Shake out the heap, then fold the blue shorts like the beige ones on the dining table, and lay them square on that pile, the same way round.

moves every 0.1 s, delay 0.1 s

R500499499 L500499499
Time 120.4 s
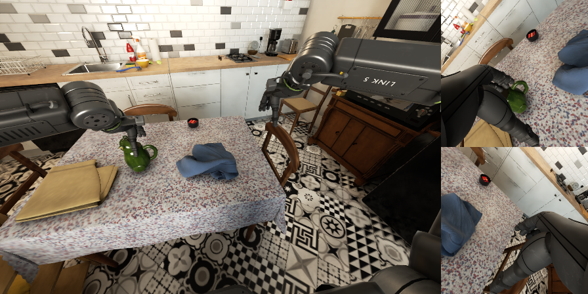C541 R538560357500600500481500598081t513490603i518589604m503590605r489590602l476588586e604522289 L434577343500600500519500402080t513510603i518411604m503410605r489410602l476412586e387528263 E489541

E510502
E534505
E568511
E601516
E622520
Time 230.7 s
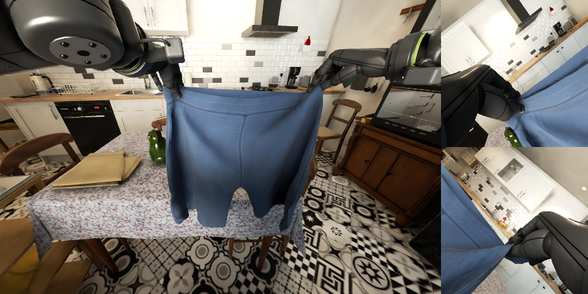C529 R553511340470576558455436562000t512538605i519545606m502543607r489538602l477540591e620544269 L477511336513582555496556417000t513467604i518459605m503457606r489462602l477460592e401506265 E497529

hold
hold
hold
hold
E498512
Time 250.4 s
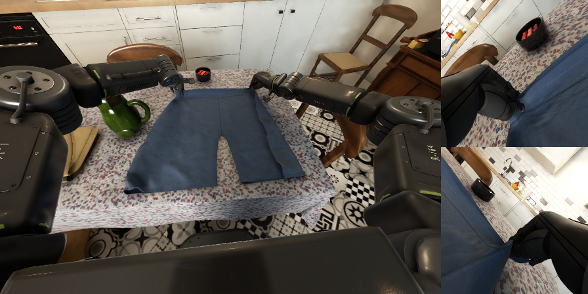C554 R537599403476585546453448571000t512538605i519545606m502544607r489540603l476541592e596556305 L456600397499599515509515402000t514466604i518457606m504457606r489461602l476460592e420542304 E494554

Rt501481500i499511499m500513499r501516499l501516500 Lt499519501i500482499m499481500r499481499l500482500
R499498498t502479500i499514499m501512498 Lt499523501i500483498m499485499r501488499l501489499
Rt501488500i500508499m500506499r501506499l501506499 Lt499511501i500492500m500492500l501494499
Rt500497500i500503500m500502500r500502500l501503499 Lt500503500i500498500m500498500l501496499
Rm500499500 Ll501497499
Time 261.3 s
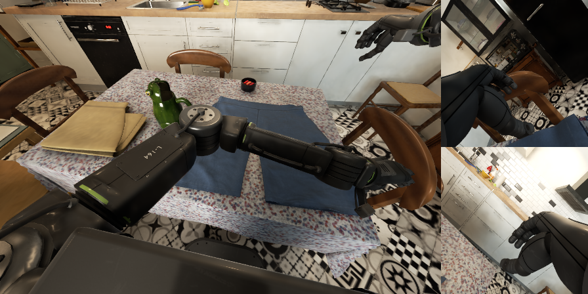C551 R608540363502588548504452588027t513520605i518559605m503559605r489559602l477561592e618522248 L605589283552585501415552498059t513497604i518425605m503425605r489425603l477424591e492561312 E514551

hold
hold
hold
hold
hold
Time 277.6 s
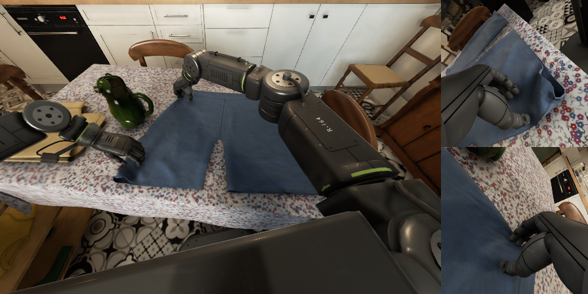C554 R462601389507598518408499539033t512516605i517562605m503562605r489563602l477564592e535552323 L430601308500600500400500501033t513484605i517438606m503438605r489437603l477435591e373551246 E489554

hold
Li500498500
Rt500499499 Lt500499499m499498500
hold
Ri500501501
Rt500499500
Rt500503500i500499500m500499500r500496500l500496500
Rt501510499i500496499m500497499r500495500l500495500 Lt500498500i500502500m500502500r500504499l500504500
R501502500501499501500t502522495i500489498m500494499r500495500l500495500 L500501500500500499500t500496500i500505500m500504500r500506499l500506500
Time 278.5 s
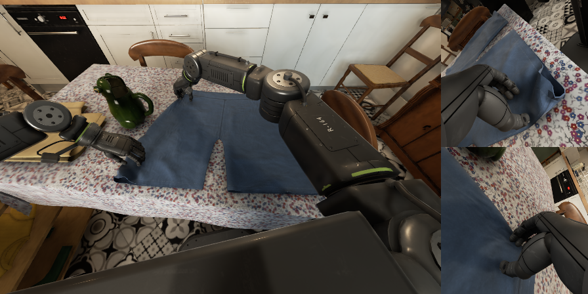C554 R462601389507598518408499539032t512517604i518562605m503562605r489561602l477563592e535552323 L430601308501600500400501501033t513483604i518438605m503437605r489437603l477435591e373551246 E489554

R502502499501499502500t504533487i500481495m500490497r500497500l500497500 L500502499500500498500m500504500
Rt504532484i499480494m500489497r500496500l500496500 Lt500496500i500505500m500504500r500505500l500505500
R502501499501500502500t503521489i499485495m500490498r500495500l500495500 L500502499i500505500m500504500r500504500l500505500
R501501499i499486495m500492498r500494500l500494500 L501502499500500499500t500497500i500505500m500504500r500504500l500505500
R501502500t503517491i500484494m500491498r500495500l500495500 Lt500496500i500505500m500505500r500504500l500505500
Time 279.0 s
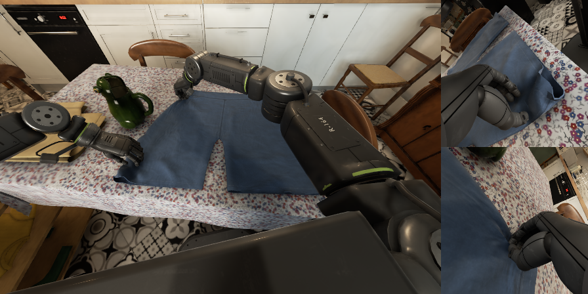C554 R462601389505598519408497538000t514542598i517551603m503552603r489554602l477556592e537553323 L430601308502600500400502501024t513480604i517443606m503443605r489445602l476444592e373552246 E489554

R501502500500500500500t503518489i500483493m501491497r500495500l500495500 Li500506500m500505500r500504500l500505500
Rt503519489i500482493m501491497r500496500 Lt500496500i500506499m500505500r500504500l500505500
Rt503519488i501481493m501491497r500497500l500497500 Lt500495500i500507499m500505500r500505500l500505500
Rt503520488r500497500l500498500 Lt500495500i500507499m500505500r500505500l501505500
Rt503520487i503480492m501491497l500498500 Lt500494500i500506500m500505500r500505500l501505500
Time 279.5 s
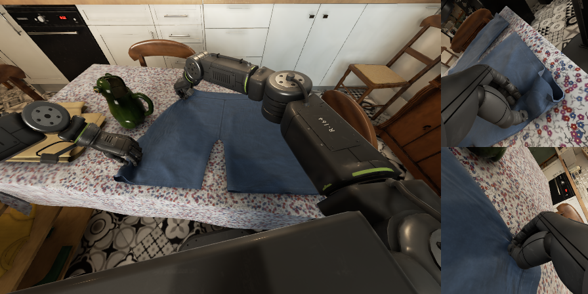C554 R462601389505598520408497538000t515542599i513551604m503548603r489547602l477549592e537553324 L430601308503600501400503501016t512478605i517449606m503449605r489452602l476452592e373552246 E489554

Rt502521486i503479491r500498500l500498500 Lt500499500i500506500m500506500r500505500l500505500
Rt501522486m500491497r500498500l500497500 Li500508500m500506500r500505500l500505500
Ri496479491r500498500 Li500509499m500506500r500505500l500505500
Rr500498500l500498500 L500502500i500504499m500506500r500505500
R501503500t502519487i497478490m501496498r500498500l501498500 Lm500506500
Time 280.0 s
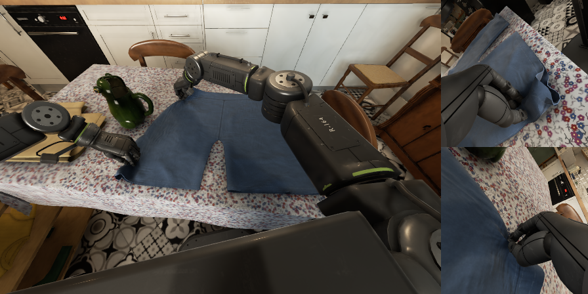C554 R462601389504598520408496538000t515546598i518550605m503541602r489544602l476546592e537553324 L430601309503600501400503501008t512477605i518455606m503457606r489459602l477459592e373552246 E489554

Rt504519487i499476489r500498500 L500502500t502481495i499511496m501504497
Rm501495498l500498500 Lt504467487i498518492m501507495
Lt507459477i498522488m501510493
Ri498476489r500499500
Rt504517488m500495497l500499500 Lt507462477i497521487
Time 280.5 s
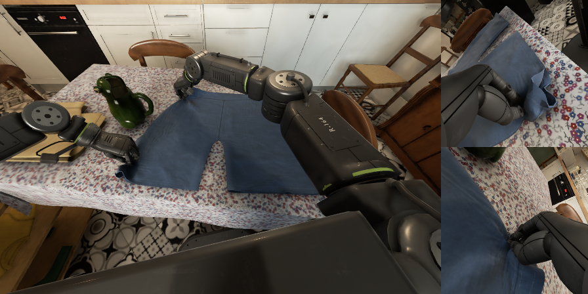C554 R462601389504598520408496539000t514549597i519549606m504540603r490541602l476543592e537553324 L430601309503600500400503501000t512471604i517461604m503461605r489462602l477460592e373552246 E489554

Lm501511494
Li497522487
Rt504518487i498476488m500495497
hold
Lt506463478m502512493
R502502499 L501500499
R502500499 L501498499
R503496499 L502494499
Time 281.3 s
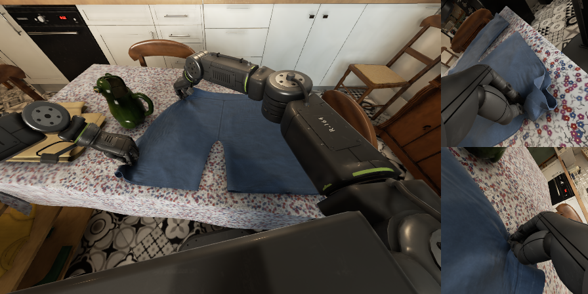C554 R462601389504598520408496538000t513549597i518549606m505540602r490540602l476542592e537553324 L430601309503600500400503501000t512469603i518460605m503461605r489462602l477460592e373552246 E489554

R503492499 L502490499
R503488499 L503486499
R503485499 L503485499
R503485499 L503485499
R502487499 L503488500
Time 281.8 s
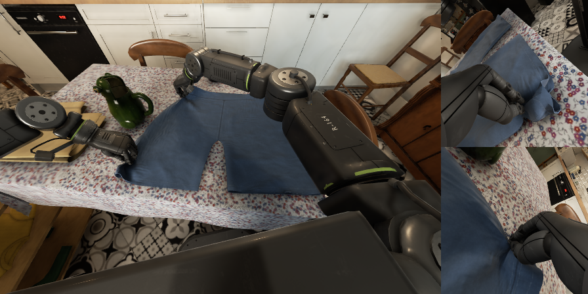C554 R462598389505598519408497539000t513549597i518549606m505540602r490541602l476542592e538551323 L431597308503600500400503501000t512469603i518459605m503461605r489462602l477460592e373551245 E489554

R502491499 L502491500
hold
hold
L501499499
hold
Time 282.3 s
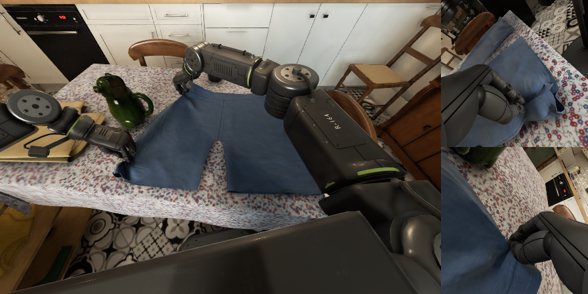C554 R463595389505598519408497539000t513549597i518549606m505540602r490541602l476542592e539550323 L431594308503600500400503501000t512469603i518459605m503461605r489462602l477460592e373550246 E489554

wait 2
R503496499500499500500 L503493499500500501500
R505492498500499499500 L506487499
R508487498500498498500 L511478498500500502500
R512483498499497497500 L516471498500500502500
R515480497 L521466498500500502500
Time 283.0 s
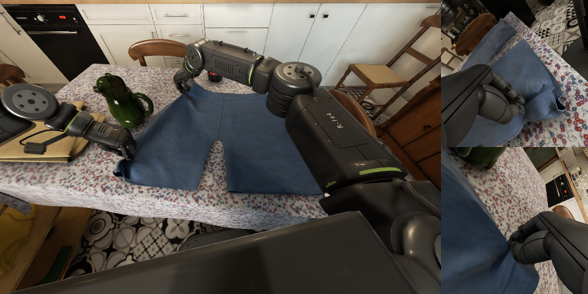C554 R464593388506598519407498537000t513549597i518549606m505540602r490541602l476542592e539549324 L433590308502600500400502501000t512469603i518459605m503461605r489462602l477460592e373549246 E489554

R519479497499497499500 L526464498500500502500
R521479496500497500500 L532464497
R524479497 L535465497e508483520
R525481497500498500500 L539468496
R526482496500498500500e522490501 L541471496
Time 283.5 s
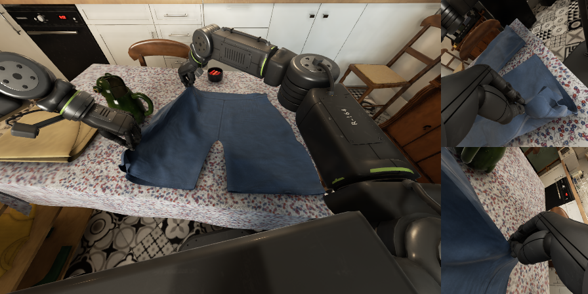C554 R471585388506598519406499534000t513549597i518549606m505540602r490541602l476542592e546545324 L443577307500600500400500501000t512469603i518459605m503461605r489462602l477460592e375544252 E489554

R526484496500498500500 L543473496
R527485496500498500500 L544476496
R528487496500498500500 L545478496
R529487497500498500500 L546480496
R530489497 L547482496e522481529
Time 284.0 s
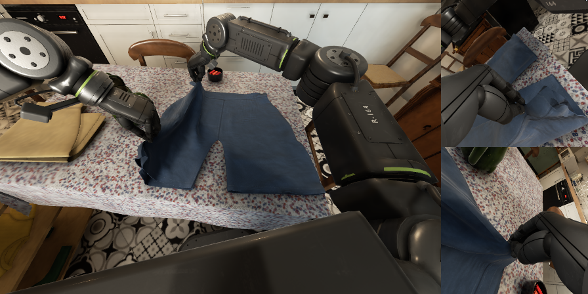C554 R481579386506598519405499531000t513550597i519549606m505540602r490541602l476542592e556542324 L460567306499600500400499501000t512469603i518459605m503461605r489462602l477460592e380538262 E489554

R530490497500498500500 L548485495
R530492496 L548488495
R530493496500498500500 L549489495
R530494496t504517488 L549491496
R530495496499498499500 L549492496e532482527
